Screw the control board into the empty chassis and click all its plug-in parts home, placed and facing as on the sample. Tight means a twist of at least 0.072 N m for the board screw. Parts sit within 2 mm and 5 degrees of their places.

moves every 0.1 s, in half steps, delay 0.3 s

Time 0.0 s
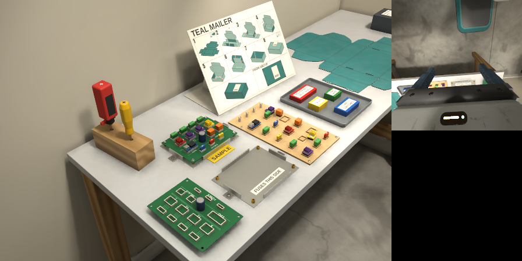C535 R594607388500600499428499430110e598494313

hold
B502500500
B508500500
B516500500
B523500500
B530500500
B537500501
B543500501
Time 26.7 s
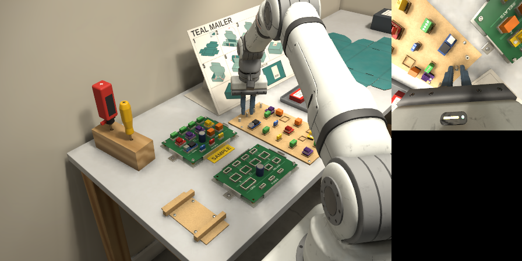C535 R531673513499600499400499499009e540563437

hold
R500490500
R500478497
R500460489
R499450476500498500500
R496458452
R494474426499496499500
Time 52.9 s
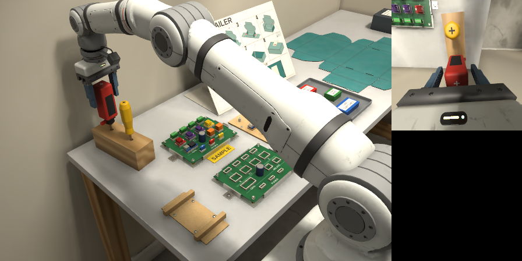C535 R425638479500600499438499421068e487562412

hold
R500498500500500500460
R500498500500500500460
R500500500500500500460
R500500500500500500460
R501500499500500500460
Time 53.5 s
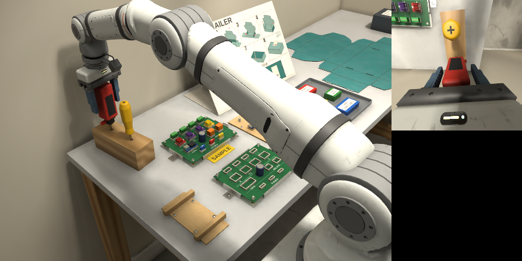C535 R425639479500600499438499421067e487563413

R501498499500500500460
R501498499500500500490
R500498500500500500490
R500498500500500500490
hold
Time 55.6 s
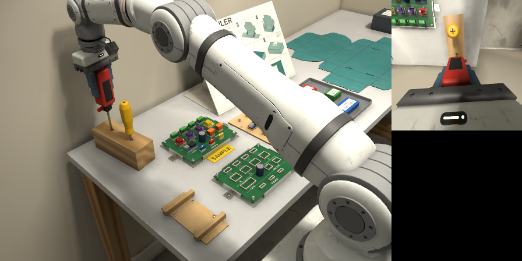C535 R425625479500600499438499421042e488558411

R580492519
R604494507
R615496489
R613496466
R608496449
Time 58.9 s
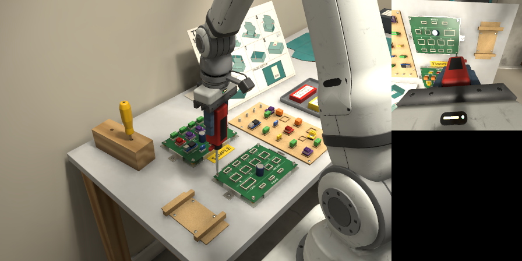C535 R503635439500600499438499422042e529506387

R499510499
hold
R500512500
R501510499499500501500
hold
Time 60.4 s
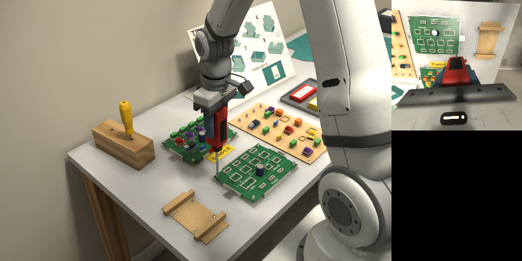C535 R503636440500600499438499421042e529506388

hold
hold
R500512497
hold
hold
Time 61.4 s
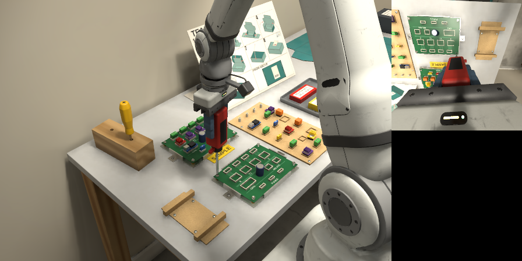C535 R503637439500600499438500421042e529507388

hold
hold
R499510499
hold
hold
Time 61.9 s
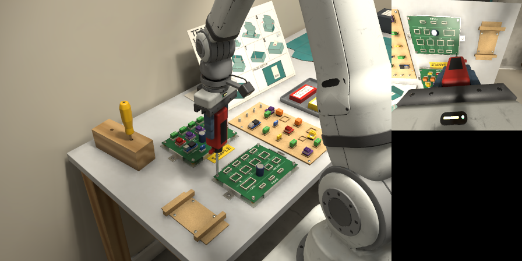C535 R503637439500600499438500421042e529507388

hold
hold
hold
hold
hold
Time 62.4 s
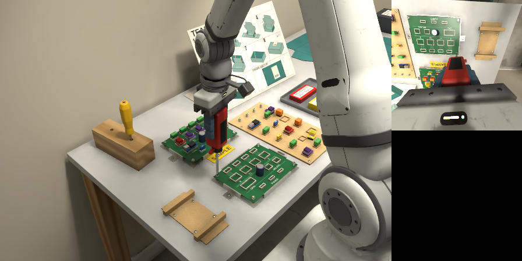C535 R503637440500600499439500421042e529507388

hold
hold
R500512497
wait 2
R500504500499500501500
R501496499499498501500
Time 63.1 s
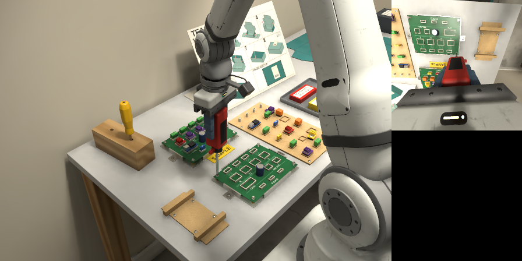C535 R503637439500600499439500421042e529507388

R506482495
R510466488
R524466475500502500500
R537480463500504500500
R551492450
R560496439
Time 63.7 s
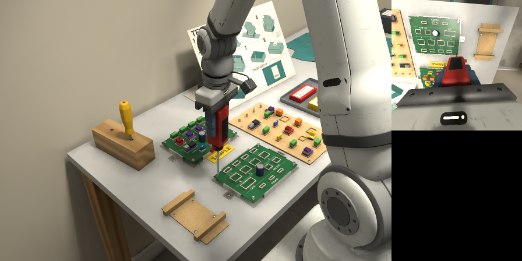C535 R504633438500600499440499420042e532504383

R562498437
R557498444
R544498456
R532500467
R516506482
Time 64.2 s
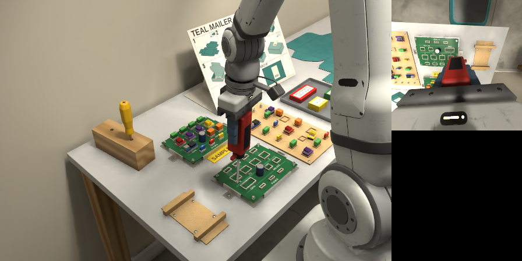C535 R520632422499600499438499421042e540498372

R507510493
hold
R501500499
hold
hold
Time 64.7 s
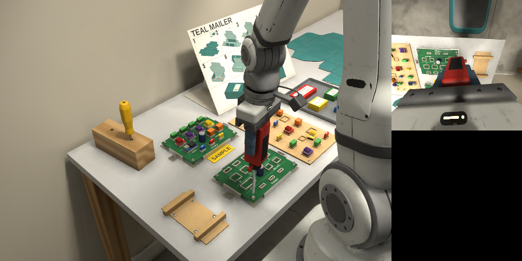C535 R525633417500600499438499421042e542497370

hold
hold
hold
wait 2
R500500500
hold
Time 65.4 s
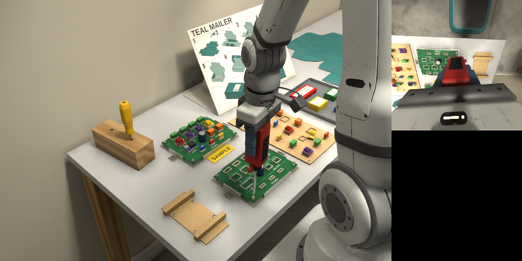C535 R525633417500600499438499421042e542497370

R500500500
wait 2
R500500500
R500504500
R501508499
R501510499
R500510500
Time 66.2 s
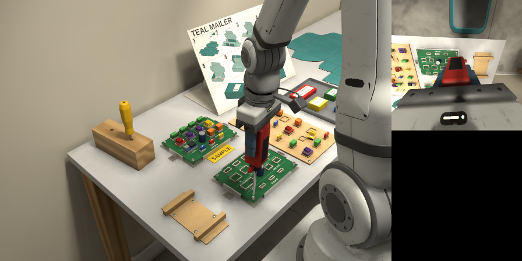C535 R525634417500600499438499421042e541497371

R500510500
R501508499
R501510499
R500510500499502499500
hold
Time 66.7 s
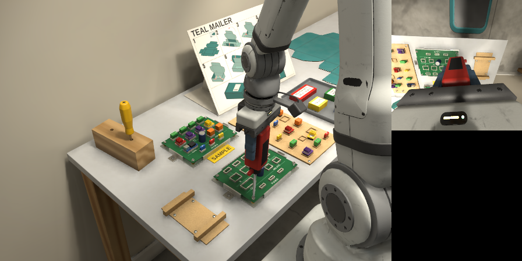C535 R525636417500600499438499421042e541498373

hold
R501510499
hold
hold
hold
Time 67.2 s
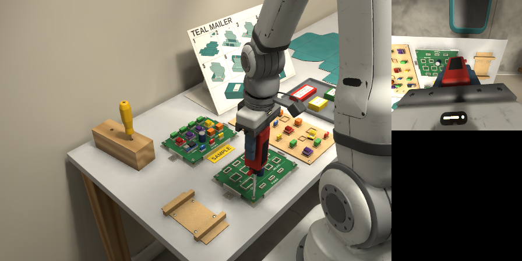C535 R525636417500600499438499422042e541498373

R501510499
hold
hold
hold
hold
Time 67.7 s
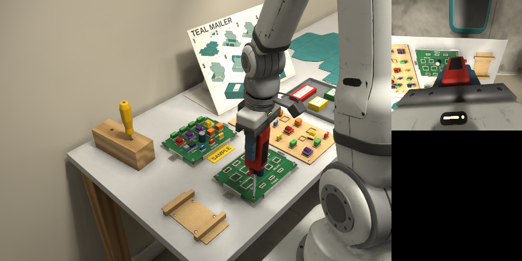C535 R525636417500600499438499422042e541498373

R501510499
hold
hold
hold
hold
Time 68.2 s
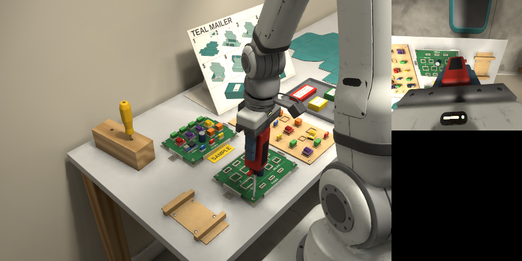C535 R525637417500600499438499422042e541498374

hold
R501510499
hold
hold
hold
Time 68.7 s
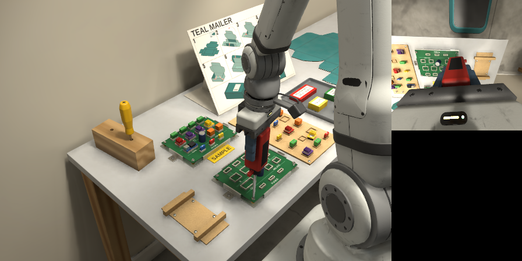C535 R525637417499600499438499422042e541498374

hold
hold
hold
R500508500
hold
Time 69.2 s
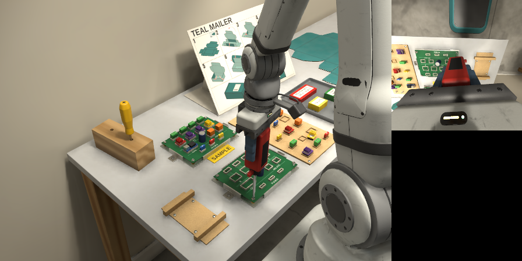C535 R525637417499600499438499422042e540498374

hold
hold
hold
hold
hold
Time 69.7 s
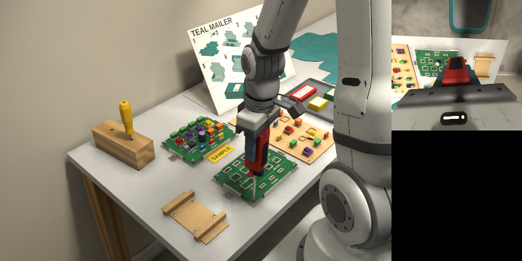C535 R525637418500600499439499421042e540499374

hold
hold
R501502499500500500500
R501492499500498500500
R506478503500498500500
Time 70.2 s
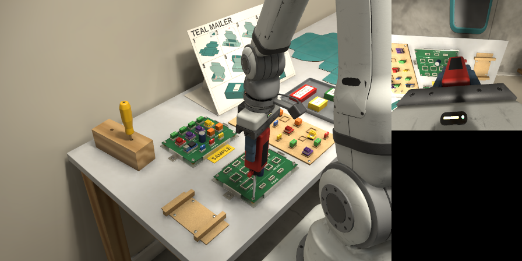C535 R525637418500600499439499421042e540499374

R514464512
R526470525500502500500
R540484540500506500500
R553494554
R565498565
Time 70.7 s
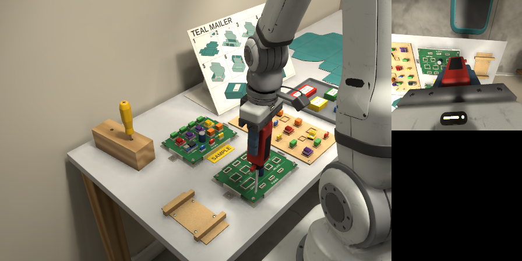C535 R529632421499600499439499421042e543497371

R572498572
R574500574501500499500
R570500569
R561498560
R548498548
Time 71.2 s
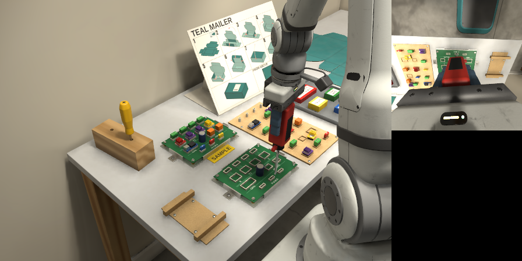C535 R546632439499600499438498422042e549500381

R534500534
R521506519
R508510509
hold
hold
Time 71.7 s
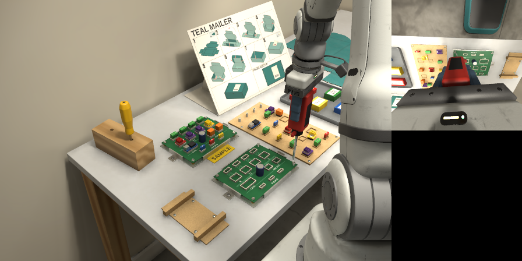C535 R556632449499600499438499422042e554504388

hold
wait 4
R503502500
R503506500
R501508499
R500510500
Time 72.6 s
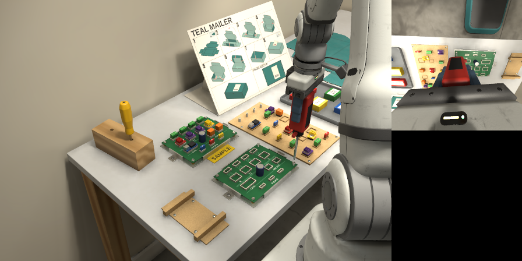C535 R556634449499600499438499422042e554504390

R500510500
R500510500
hold
R500510500
R500512500
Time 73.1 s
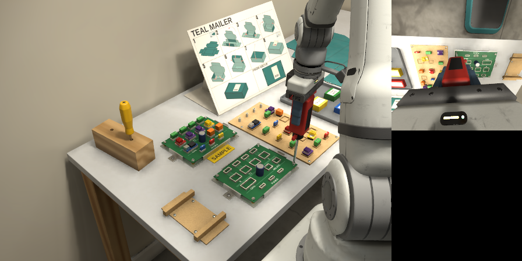C535 R556636449499600499438499422042e554505391

hold
hold
hold
hold
hold
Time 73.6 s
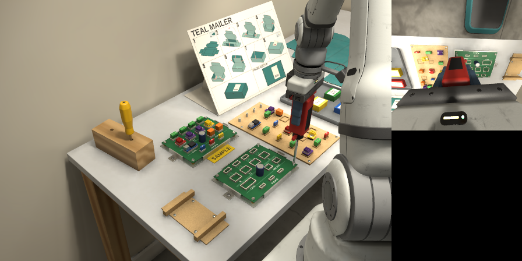C535 R556636449499600499438499422042e554506392

hold
hold
R501512499
hold
hold
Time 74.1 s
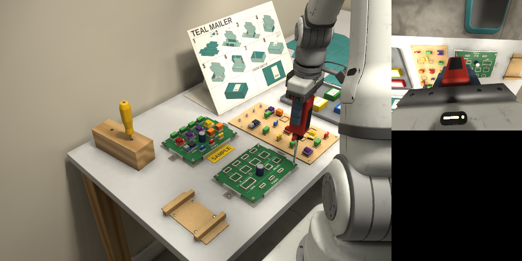C535 R556636449499600499438499422042e554506392

hold
hold
hold
R500512500
hold
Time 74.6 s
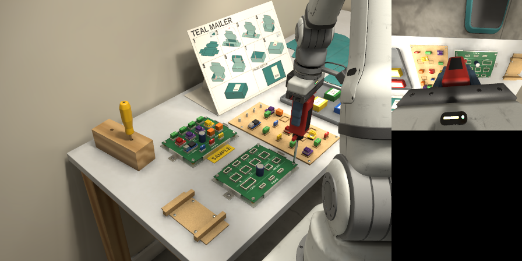C535 R556636449499600500438499422042e554506392

hold
hold
hold
hold
hold
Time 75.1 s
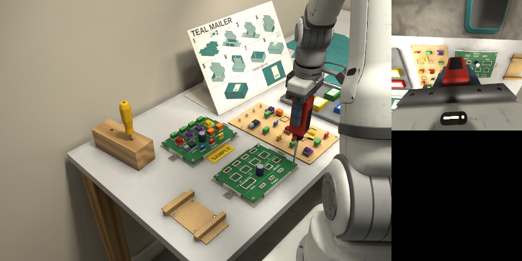C535 R556637449499600499438499422042e554506392

hold
hold
R500510500
hold
hold
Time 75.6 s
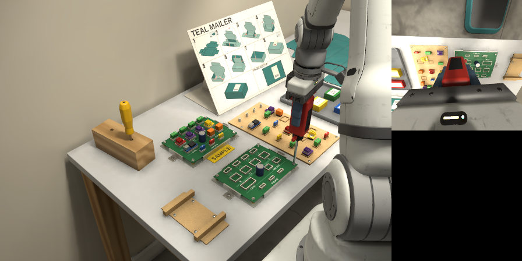C535 R556637449499600499438499422042e554506392

R501510499
R501510499
hold
hold
hold
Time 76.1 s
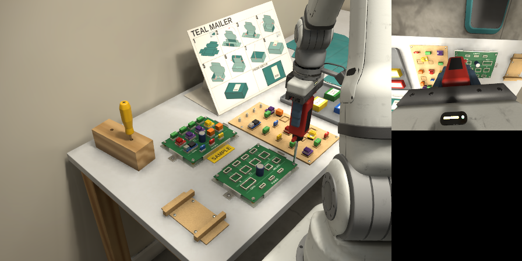C535 R556637449499600499438499421042e554506392

hold
hold
hold
hold
hold
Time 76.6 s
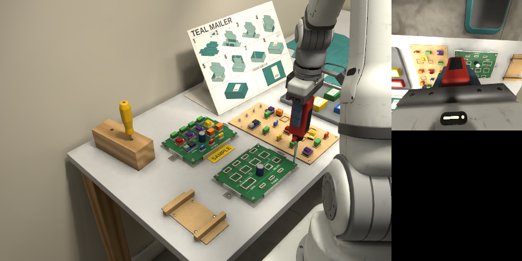C535 R556637449499600500439499421042e554506392

R500502500499498499500
R499490501499494499500
R491476508
R481462518
R462472535500504500500
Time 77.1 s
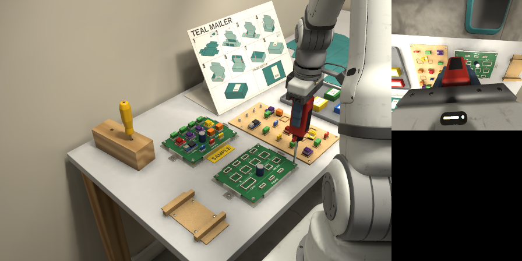C535 R556637449499600499440499420042e554506392

R447488555500508500500
R432498568500508500500
R429498571
R438498560
R454500545
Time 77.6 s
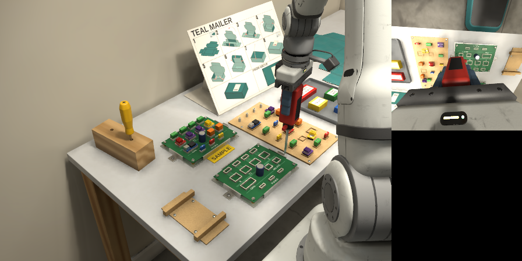C535 R547632458500600498438499421042e549508396

R475506526
R488508511
R497506503
hold
hold
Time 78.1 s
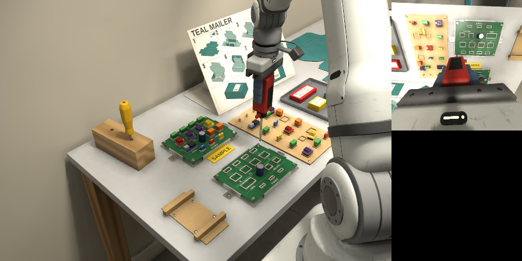C535 R534633471500600499438499422042e544513403

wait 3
R500498500
hold
hold
R501500501
R500504503
R500508503
R500510500
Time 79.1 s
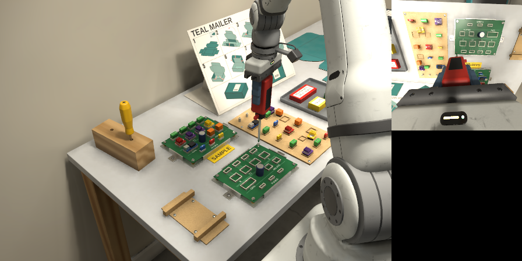C535 R535634471500600499438499422042e544514403

R501510499
R501510499
R500510500
hold
R500512500
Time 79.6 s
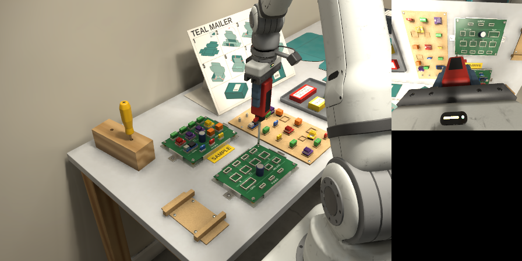C535 R535636471500600499438499422042e543515405

hold
hold
hold
R500512500
hold
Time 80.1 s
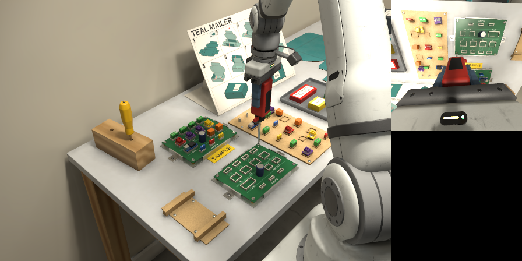C535 R534636471500600499438499422042e543515405

hold
R500512500
hold
R500512500
hold
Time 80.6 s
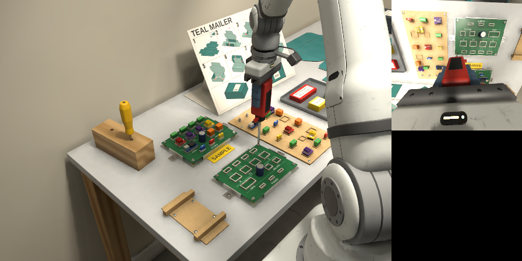C535 R534636471500600499438499422042e543515405

R500512500
hold
R500512500
hold
R500512500
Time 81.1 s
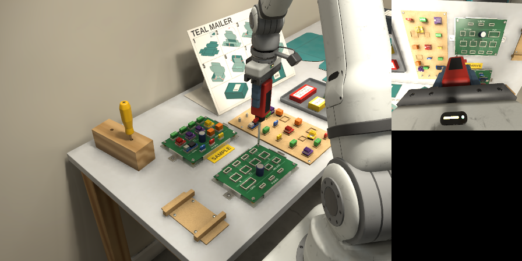C535 R534636471500600499438499422042e543515405

hold
R500512500
hold
R500514500
hold
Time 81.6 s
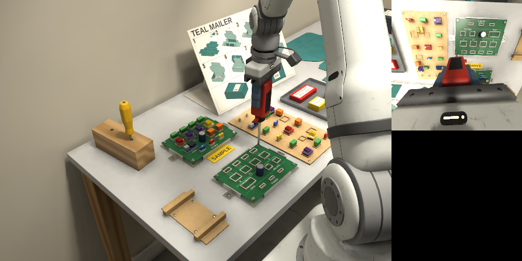C535 R534637471500600499438499422042e543515405

hold
hold
hold
hold
R500514500
